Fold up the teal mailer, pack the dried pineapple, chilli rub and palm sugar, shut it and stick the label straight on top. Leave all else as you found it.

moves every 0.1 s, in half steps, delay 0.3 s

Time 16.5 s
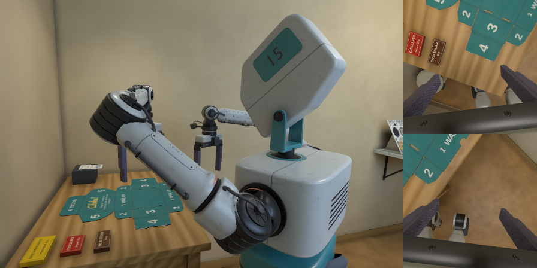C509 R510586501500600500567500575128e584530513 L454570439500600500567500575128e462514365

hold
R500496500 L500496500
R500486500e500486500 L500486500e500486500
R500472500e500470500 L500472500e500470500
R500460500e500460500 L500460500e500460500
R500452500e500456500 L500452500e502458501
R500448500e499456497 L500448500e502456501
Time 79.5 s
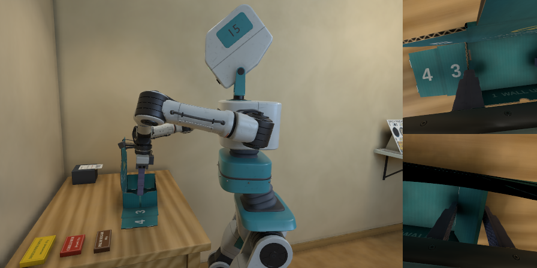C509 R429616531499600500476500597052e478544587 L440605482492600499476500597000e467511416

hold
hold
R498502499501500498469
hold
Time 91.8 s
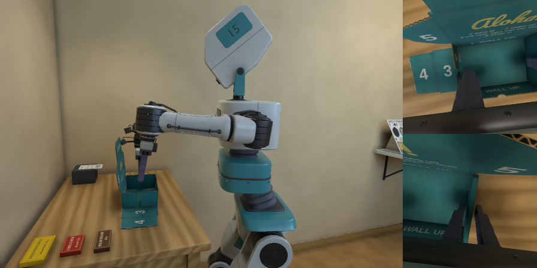C509 R428607533499600500476500597022e478540589 L438592490483599496476500597000e466520420

hold
hold
R500500500
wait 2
R500464500
R499436497
R501450498
R500484500
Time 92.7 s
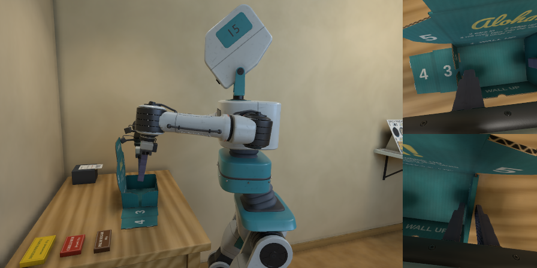C509 R428607533500600500476500597022e478538589 L438593490484599496476500597000e466520420

hold
hold
R500500500500500500478
hold
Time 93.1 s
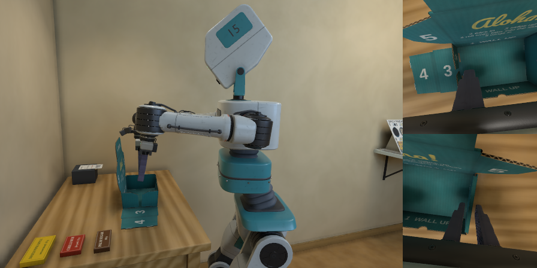C509 R427598533499600500476500597022e478536589 L438593490484599496476500597000e466520420

hold
hold
R501502498
R499508496
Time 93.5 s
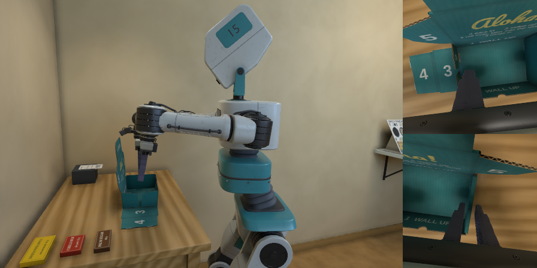C509 R427598533499600500476500597001e478536589 L438593490484599496476500597000e466520420

R499514491
R498518493
R499520497
R500524500
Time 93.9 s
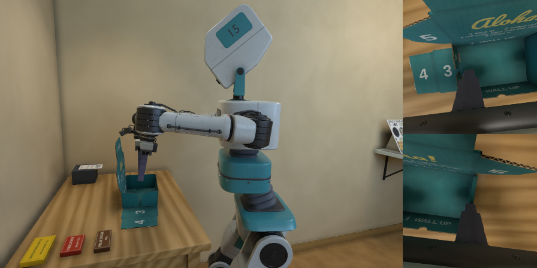C509 R427599532500600500476500597000e477536588 L438593490484599496476500597000e466520420

R501530503
R501534503
R501538504
R501540504
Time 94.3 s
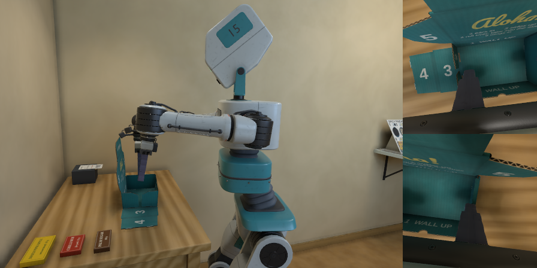C509 R427601531499600500476500597000e477537588 L439592490483599496476500597000e466520420

hold
hold
R501528504
R501518504
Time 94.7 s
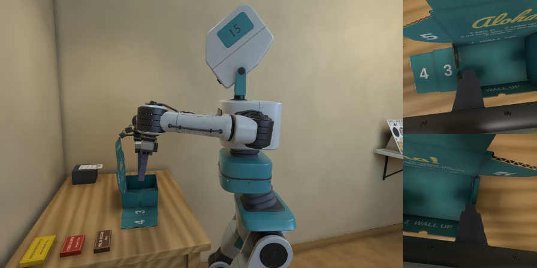C509 R427601531498600500476499597000e477537587 L439592490483598496476500597000e466520420

R501516503
hold
hold
hold
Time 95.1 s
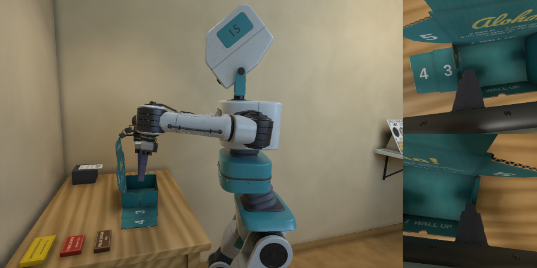C509 R427601531499600501476499597000e477537587 L438593490483599496476500597000e466520420

L509510458504500495540
L520518416508500490540
L525522396511500487540e527516380
L526522401511500487540e537514388
Re502508501 L526524405509500486540e547514396
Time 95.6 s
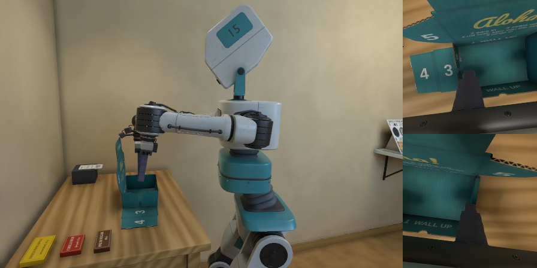C509 R427601531499600500476500597000e477537588 L440594484485599498476499597000e467522409

L525530407509500488540
L520546422505500491535
L517566440503500492500
L507572470
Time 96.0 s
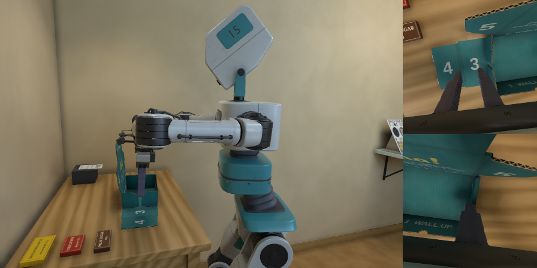C509 R427601531499600500476500597000e477537588 L446598463494600506476493597052e477525386

L499570491
R500516506 L497556501
R499516508 L497538503
R499518508 L496520505
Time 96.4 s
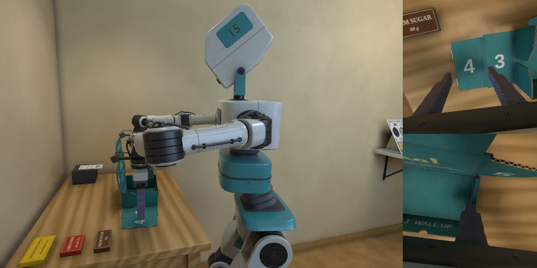C509 R427601531499600500476499597000e477537588 L449612452498600509476491597077e481533379

R499518508 L497508509
L497504514
L496502518
hold
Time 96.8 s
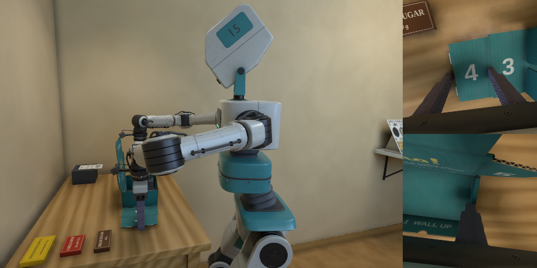C509 R427601532499600500476500597000e477537588 L449619452498600508475492597077e480535381

hold
hold
L498492506
L498480506
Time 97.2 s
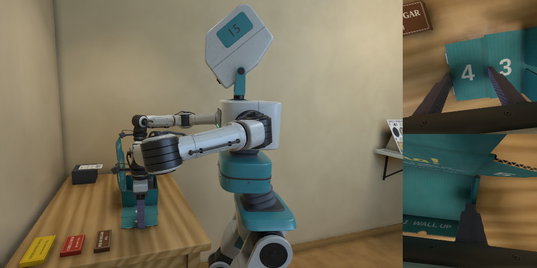C509 R427601532499600500476500597000e477537588 L448619454498600508476492597077e479535382

R501516504 L497468508504500501500e503482492
R502518501 L496460511506500502500e503476492
R501518498 L495452515508500501500
R501518498 L493450519510500502500
